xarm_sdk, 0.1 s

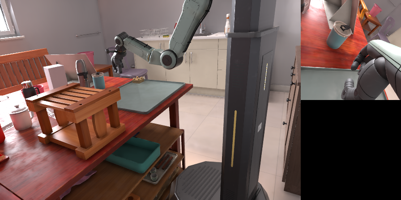R 712 54 142, 0 -1 -100, 94 -35 0, 13, tips 22 34 129, 23 79 130, 8 53 90, -13 48 80. Base. Camera -409 901 469, 66 -66 -36, -73 -68 -9
arm.set_servo_cartesian([712.0, 53.9, 141.5, 179.8, 0.4, 69.6])
arm.set_gripper_position(99)
arm.move_thumb(22.2, 33.6, 129.2)
arm.move_index(23.3, 79.2, 130.3)
arm.move_middle(8.0, 52.9, 89.5)
arm.move_ring(-13.3, 48.5, 79.8)
base.move(0.0, 0.0, 0.0)

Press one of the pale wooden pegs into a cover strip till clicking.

arm.set_servo_cartesian([729.5, 8.2, 124.4, 179.2, 0.4, 66.5])
arm.set_gripper_position(98)
arm.move_thumb(22.3, 33.8, 129.2)
arm.move_index(23.3, 79.1, 130.6)
arm.move_middle(8.0, 52.9, 89.6)
arm.move_ring(-13.3, 48.6, 79.8)
